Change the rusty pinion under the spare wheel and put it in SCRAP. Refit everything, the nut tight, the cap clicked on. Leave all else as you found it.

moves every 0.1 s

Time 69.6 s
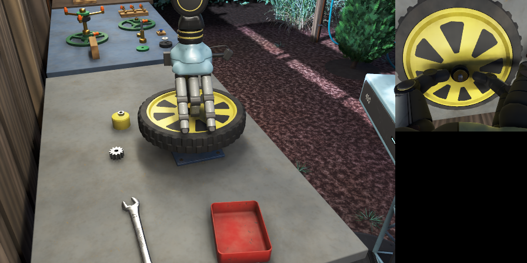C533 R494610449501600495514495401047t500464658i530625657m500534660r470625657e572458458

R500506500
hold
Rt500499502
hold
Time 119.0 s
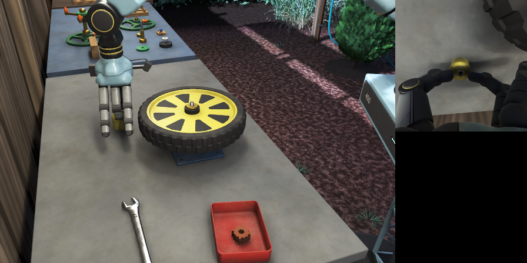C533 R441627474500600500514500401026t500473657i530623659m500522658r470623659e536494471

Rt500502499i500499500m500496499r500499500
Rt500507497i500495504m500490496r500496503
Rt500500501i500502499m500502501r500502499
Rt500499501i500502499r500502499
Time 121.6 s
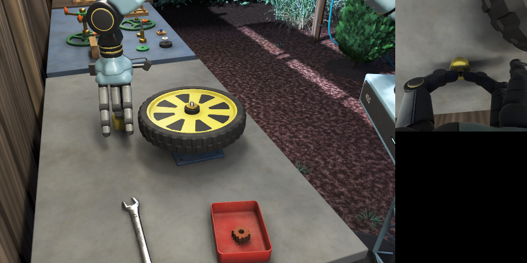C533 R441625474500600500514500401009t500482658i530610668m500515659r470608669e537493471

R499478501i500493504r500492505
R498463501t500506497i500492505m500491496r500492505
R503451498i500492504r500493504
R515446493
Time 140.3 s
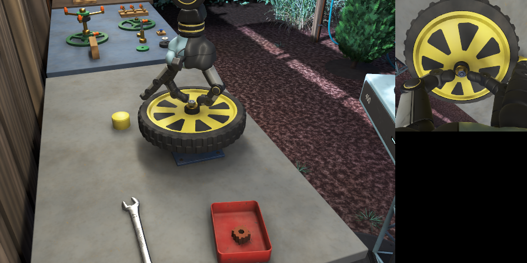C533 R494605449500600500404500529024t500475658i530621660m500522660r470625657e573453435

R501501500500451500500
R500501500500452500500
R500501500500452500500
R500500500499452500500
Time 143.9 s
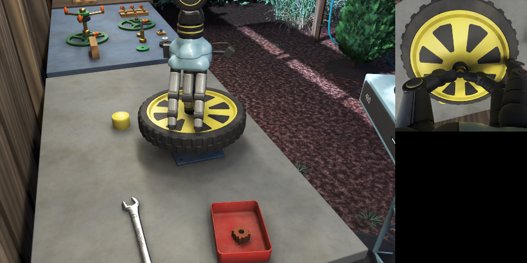C533 R494606449500600499479499402010t500480657i530604672m500514659r470606671e574455450

R500500500501550500500
R500500500501550500500i500496502r500495503
R500500501500550499500i500496502r500495503
R500500501500551500500
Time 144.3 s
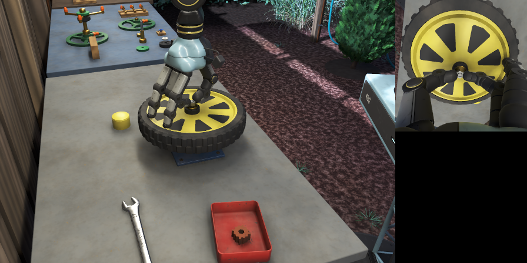C533 R493606449500600500420500440010t500480657i530598675m500514660r470600674e573454444

R500500501501551500500i500497501r500498501
R500500501501550500500
R500500501500550500500
R501500501500550500500
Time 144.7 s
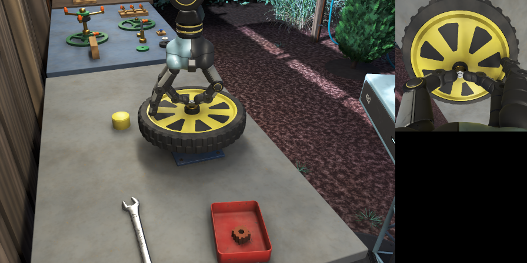C533 R493606449500600500400500507010t500480657i530595676m500514660r470598675e572454437

R501500501501550500500
R501500501501550500500
R501500501501551500500
R501500500500551500500
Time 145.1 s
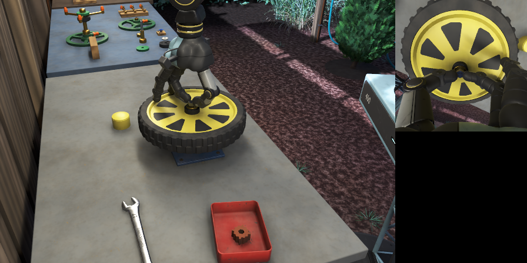C533 R493606450500600500429500571010t500480657i530595676m500514660r470598675e571454431

R501500500500550500500
R501500500501550500500
R501500500501550500500
R501500500501550500500
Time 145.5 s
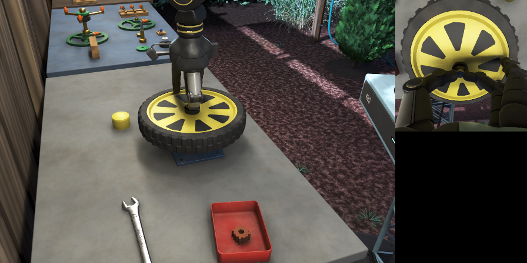C533 R494606450500600500493500600010t500481657i530595676m500514660r470598675e570455424

R501500500501551501500
R501500500501551500500
R501500500500550500500
R500500500500550500500t500505498i500499500m500491496r500499500
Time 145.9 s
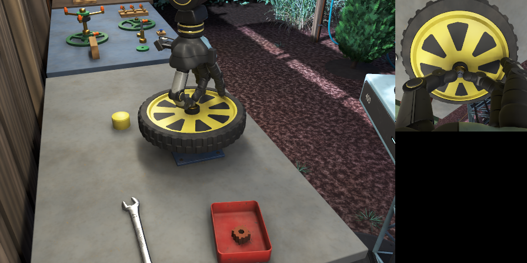C533 R494606449500600500560500580010t500480657i530595676m500513660r470598675e569456417

R500500500501550501500
R500500500501541500500e498503486
R500500500500523500500r500498501
hold
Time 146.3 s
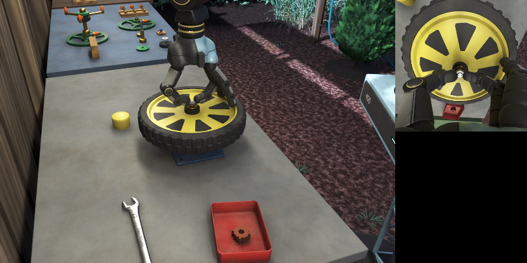C533 R494606449500600500593500536009t500480658i530594676m500513660r470597675e568457411

hold
R499499501500497500500t500504498m500493496
R499498501500496500500t500502499m500497498
R500498500500496500500t500499500m500501500r500501499
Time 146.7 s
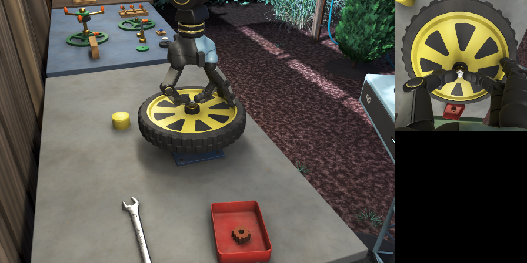C533 R494605449500600500593500537009t500480658i530594676m500513660r470595676e568457412

R500498500500496500500
R500498500500496500500t500498500m500501500
R500498500500494500500t500497500i500507497m500504500r500507497
R500499500500486500500t500494500i500519490m500507500r500515492
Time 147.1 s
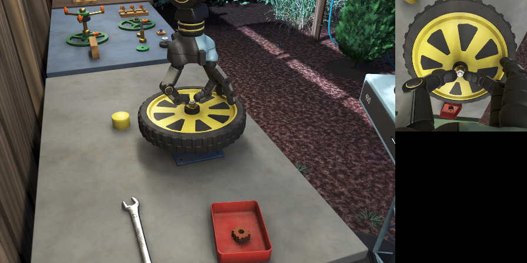C533 R494605449500600500590500543012t500479658i530595676m500515660r470597675e569456412

R500500500500476500500t500495500i500520489m500508500r500517490
R500501500500463500500t500498500i500519488r500519487
R500501500500454499500i500514490m500503500r500515489
R501500500500450499500i500510492r500511491
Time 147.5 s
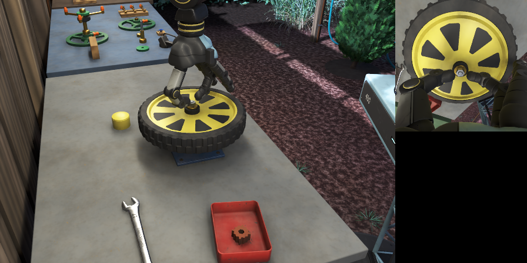C533 R494605449500600500560500580023t500475658i530618663m500522660r470618662e570455417

R500500500499450500500i500506495
R500500500499450500500r500503497
R500501500499450500500i500503497
R500501500500450500500i500502498
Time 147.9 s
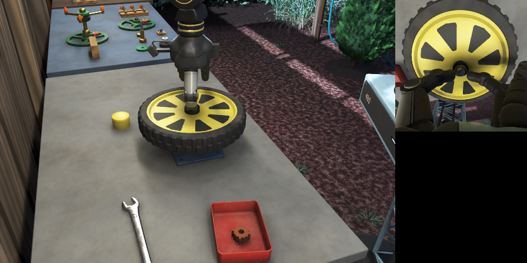C533 R494605449500600500494500600023t500476658i530624658m500522660r470624657e571454424

R501500500500450500500
R501500500499451500500i500502498
R500500500499452500500
R500501500499452500500i500503497
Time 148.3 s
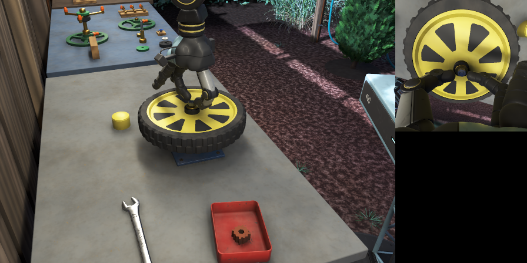C533 R494605449500600500431500572023t500476658i530623659m500522660r470624657e572453431

R500500500500452500500
R500501500500452500500
R500500500500452500500
R500501500499452500500
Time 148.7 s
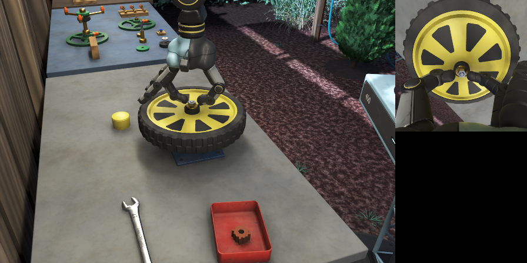C533 R494605449499600501401499512023t500476658i530622659m500522660r470624657e573453437

R500500500499452500500
R500500500499452500500
R500500500500452500500
R500501500500451500500
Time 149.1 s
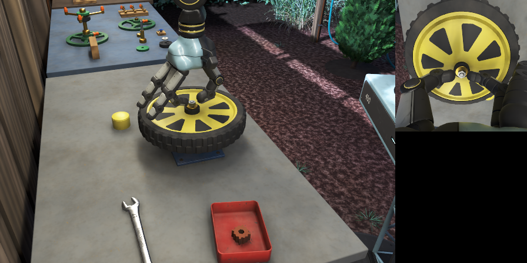C533 R494605449499600500416499446023t500476658i530622659m500522660r470624657e574454443

R500501500500451500500
R500500500499450500500
R500500500499450500500
R500500500500450500500
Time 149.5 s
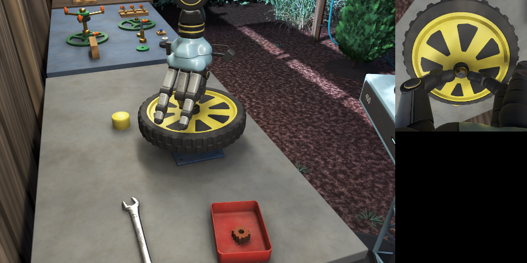C533 R494606449500600499471499404023t500476658i530622659m500522660r470624657e575454450

R500501500500450500500
R501500500500450500500
R500501500499450500500
R500501500499450500500
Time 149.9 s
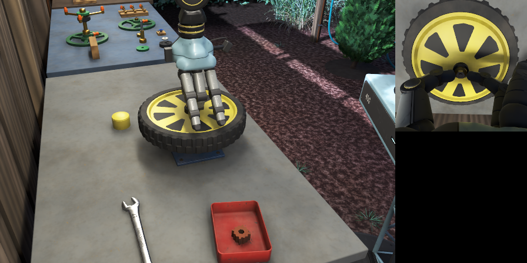C533 R494606449500600500541500409023t500476658i530622659m500522660r470624657e575456457

R500500500500452500500
R500500500500467500500
hold
hold
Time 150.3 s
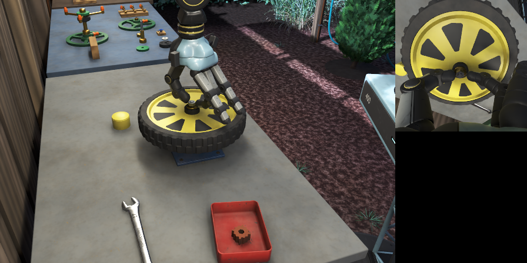C533 R494606449501600500578500437023t500476658i530622659m500522660r470624657e576457462

hold
hold
Rt500503500i500502498m500497500
R500500500500502500500t500505500m500495500
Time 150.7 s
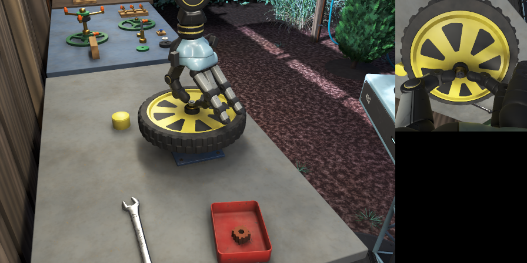C533 R494606449501600500577500437021t500477658i530622659m500521660r470624657e576457462

R500500500500503500500m500495500
R500500500500503500500t500504500i500503497m500495500
R500500500500502500500t500498500m500495500
R501499500500502500500m500495500
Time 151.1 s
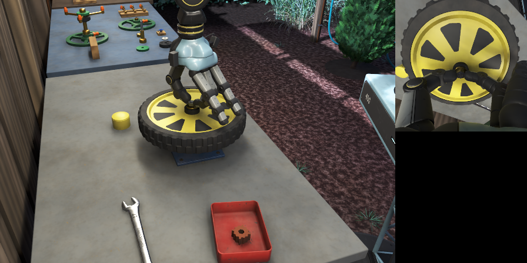C533 R494606449500600500575500434013t500479658i530621660m500516660r470624657e576457462

R501500500500502500500t500499500m500499500
R500500500500503500500t500503499i500502498m500497498r500498502
R500500500500503500500t500505498i500498501m500494496r500494505
R500500500500504500500t500506497i500494505m500492495r500493506
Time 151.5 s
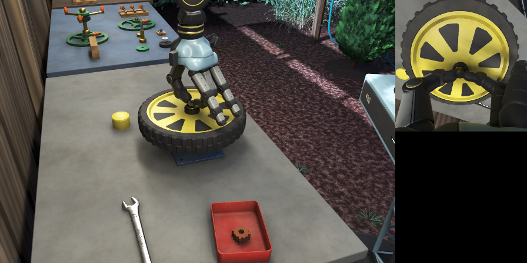C533 R494606449500600500572500431011t500480657i530618663m500514659r470621660e576457461

R500500500500513500500t500504498i500493505m500493496r500492506
R499500500500524500500t500503499m500496498r500492506
R499500500500537500500i500499501m500495498r500492506
R499500500500545500500t500504499i500496502r500492505
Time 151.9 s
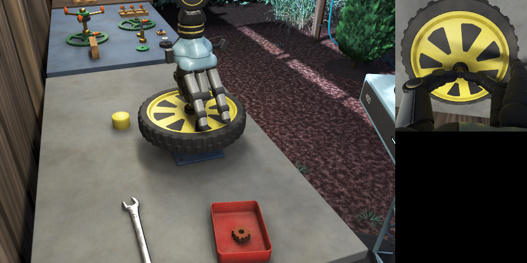C533 R494606449500600499540499408011t500480657i530613667m500514659r470612667e575456458

R499500500501550500500i500495503r500492505
R499501500501551500500i500497502m500494498r500492505
R499501500500550500500i500495503r500494504
R499501501500550500500
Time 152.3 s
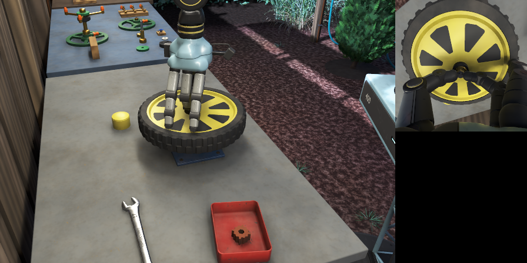C533 R494606449500600499471499404010t500481657i530607670m500514660r470604672e574455450

R499501501500550499500
R499501501500551499500
R500501501500551500500i500498501
R500501501501550500500
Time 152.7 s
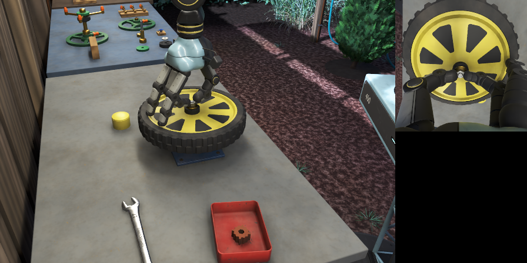C533 R494606449499600499415499447010t500481657i530604672m500515660r470602673e573454444

R500501501501550500500
R500501502501550500500
R500501502500550500500
R500501502500550500500
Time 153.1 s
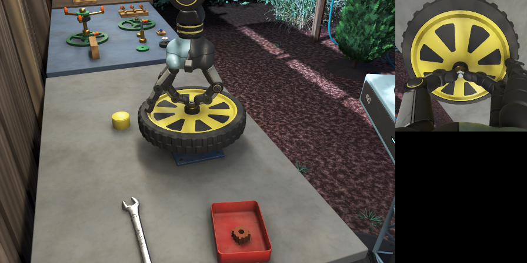C533 R493606449500600500401500515010t500481658i530603672m500514660r470602673e572454437

R500501501500551500500
R501501501501551500500
R501501501501550500500
R501501501500550500500
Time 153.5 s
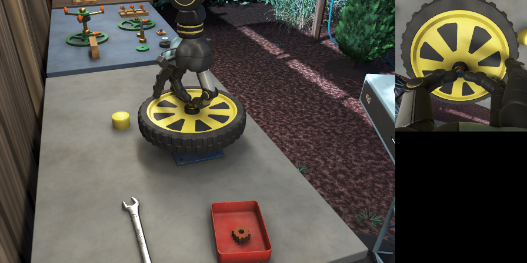C533 R494606449500600500436500577010t500481658i530603672m500514660r470602673e571454431

R501500501500550500500
R501500501500551500500
R501500501501550500500
R501501500501550500500t500504498i500498501m500494497r500499500
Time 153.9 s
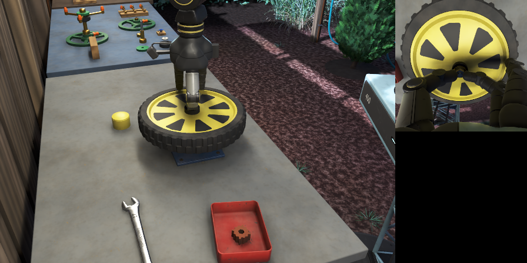C533 R494606450500600500502500600010t500480658i530603672m500513660r470602673e570455424

R501500500501550500500t500505497i500497501r500498501
R501500500500551500500i500496502m500493496r500496502
R501500500500551500500t500507497i500495502m500492496r500496502
R501500500501550500500i500495502r500495502
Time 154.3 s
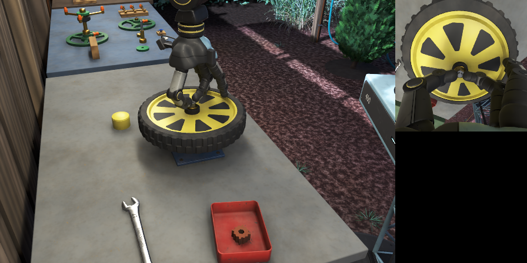C533 R494606449500600500567500574009t500480658i530599674m500513660r470599675e569456417

R500500500501550500500
R500500500500541500500
R500500500500523500500
hold
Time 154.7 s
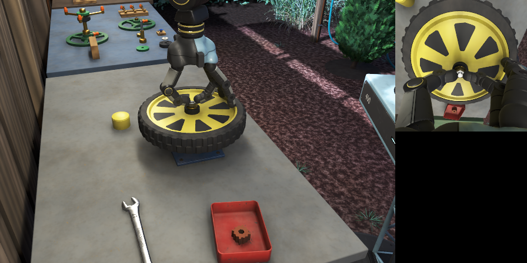C533 R494606449500600500594500535009t500481658i530596675m500514660r470595676e568457410

hold
hold
R500500501500498500500t500503498m500495498r500499500
R500499501500497500500t500501500m500499500r500499500
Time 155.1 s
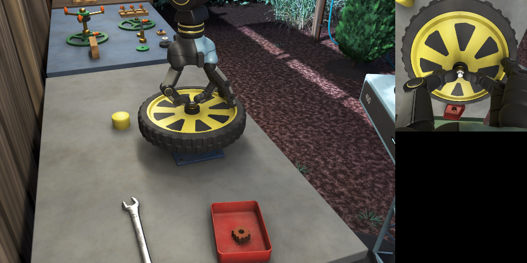C533 R494606449500600500593500537009t500481658i530596675m500514660r470595676e568457410

R500498501500496500500t500499500m500501500r500501500
R500498501500496500500r500501500
R500498500500496500500t500498500m500502500
R500499500500495500500t500498500m500502500
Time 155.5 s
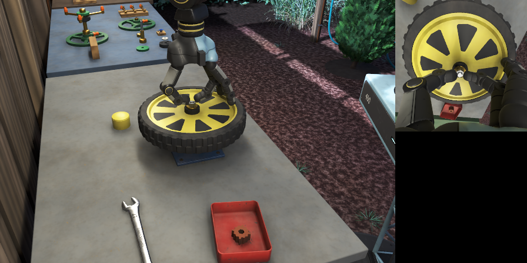C533 R494605449500600500591500542012t500480658i530596675m500515660r470596676e568457411

R500499500500486500500t500495500i500508496m500506500r500508496
R500500500500475500500i500515492m500507500r500517491
R501500499500463500500i500517490r500517490
R501501500500455500500i500519488r500516489
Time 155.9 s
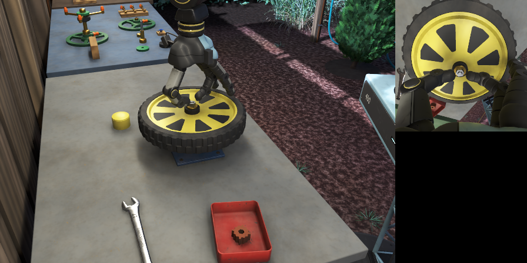C533 R494605449500600501568499574022t500476658i530610668m500521660r470611668e569456414

R500500500499450500500i500515489r500514490
R500501500499449499500r500511491
R500501500499450499500i500505495r500507494
R500501499500450500500i500503497
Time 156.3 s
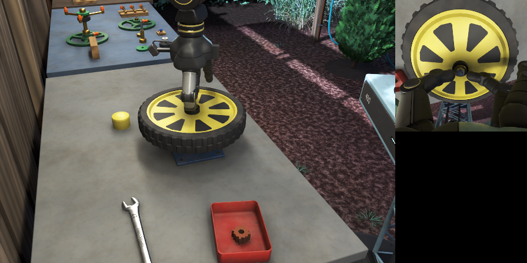C533 R494605449500600500503500600024t500475658i530623658m500522660r470623658e570455422

R500500499500450500500
R501500500499450500500t500501500r500501499
R500500500499450500500
R500500500499450500500i500501500
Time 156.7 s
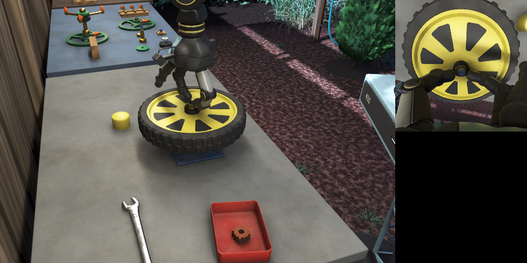C533 R494605449500600500444500583023t500475658i530624657m500522660r470624657e572454429

R500500499500451500500
R500501500500452500500
R500501501499452500500
R500500501499452500500
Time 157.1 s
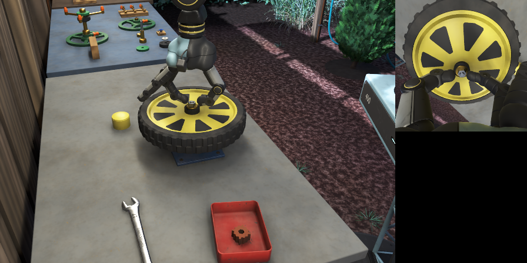C533 R494606449500600500402500519023t500476658i530625657m500522660r470624657e573453435

R500500500499452500500
R501500499500452500500
R500501500500451500500
R500501500500450500500
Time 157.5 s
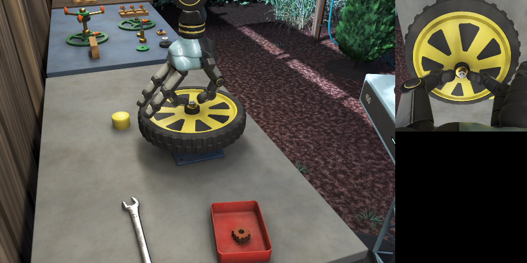C533 R494606449499600500412500452023t500476658i530625657m500522660r470624657e574454441

R500501500499450500500
R500500499499450500500
R500500500500450500500
R500500500500450500500
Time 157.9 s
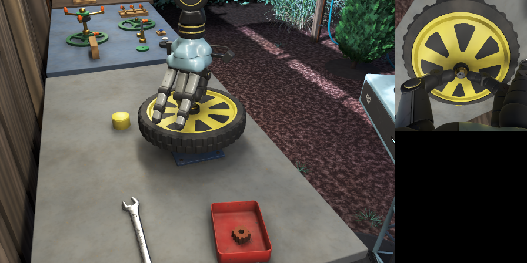C533 R494606449500600500465500406023t500476658i530625657m500522660r470624657e574454447

R500500500500450500500
R500500500499450500500
R500501500499449500500
R500501500500449500500
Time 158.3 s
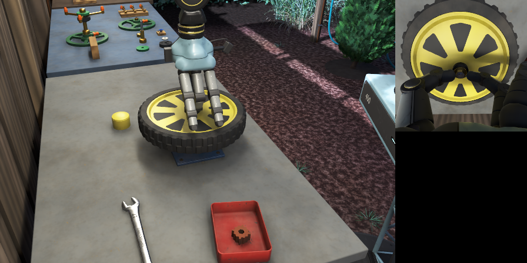C533 R494606449500600500536500407023t500476658i530625657m500522660r470624657e575455455

R500501500500450500500
R500500499500455500500
R500500500499472500500
R500500500499489500500
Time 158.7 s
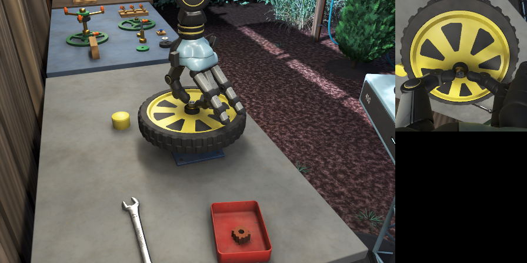C533 R494606449500600500578500437023t500476658i530625657m500522660r470624657e576457461

hold
hold
Rm500499500
R500500500500501500500t500504500m500496500
R500500500500502500500t500505500m500495500
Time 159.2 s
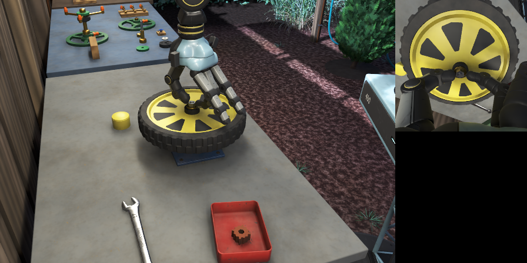C533 R494606449500600499578499437022t500476658i530625657m500521660r470624657e576457462

R500500500500503500500m500495500
R501500500500503500500t500504500m500495500
R501500500500503500500t500498500m500495500
Rm500495500
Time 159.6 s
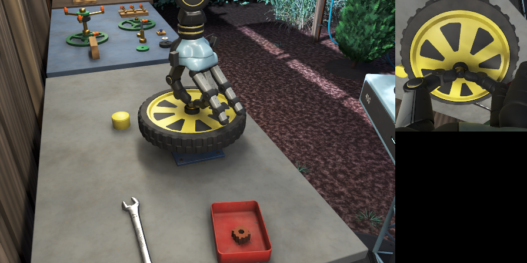C533 R494606449500600499575499434013t500479659i530625657m500515660r470624657e576457461

R501500499500502500500t500500499m500499499
R500500500500503500500t500504498i500498501m500497498r500498502
R500500500500503500500t500506497i500495505m500494496r500495504
R500500500500504500500t500505498i500492507m500496498r500493506
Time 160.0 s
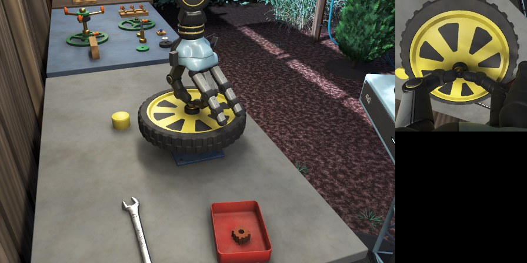C533 R494606449500600499573499431011t500479658i530622659m500514660r470623658e576457461

R500500500500513500500i500492506r500493506
R500500500501524500500i500493506r500494505
R500500500501536500500i500497502r500494505
R500501499500545500500i500496502r500493505
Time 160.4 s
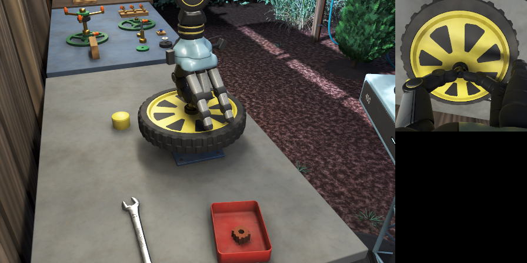C533 R494606449500600500548500412010t500480658i530616665m500514660r470615664e575456457

R499501500500549500500i500500499r500494504
R499501500500550500500
R499501500500550499500
R500500500500550499500
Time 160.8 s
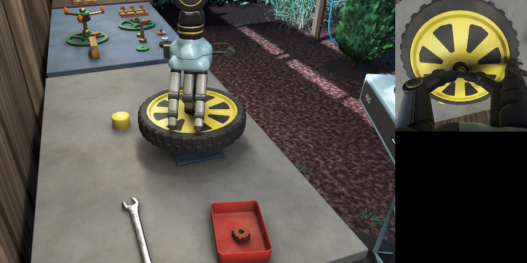C533 R494606449500600499480499402010t500480658i530610669m500514660r470610668e574455450

R500500500501549500500
R500500500501549500500
R500501501501549500500
R500501501500550500500
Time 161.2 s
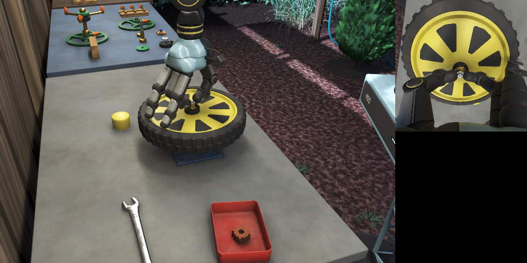C533 R494606449500600500422500438010t500480657i530610669m500514660r470610668e573454443

R500500501500550500500i500505496m500494497r500498501
R500501501500550500500t500503499i500504497m500493497r500496503
R500501501501549500500i500503498r500494504
R500500501501549500500t500504498i500502499m500491496r500493504
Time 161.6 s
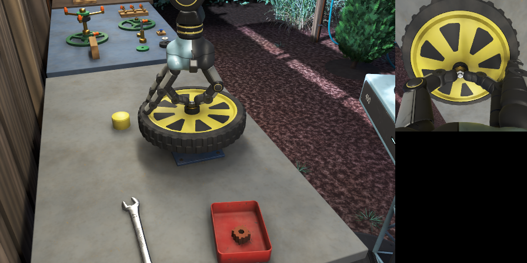C533 R493606449500600500400500503010t500481657i530610669m500514660r470607670e572454437

R501500501501549500500t500505498i500501499
R501500501500550500500i500499501r500495503
R501500501500550500500i500498501r500494503
R501500501500549500500i500496503
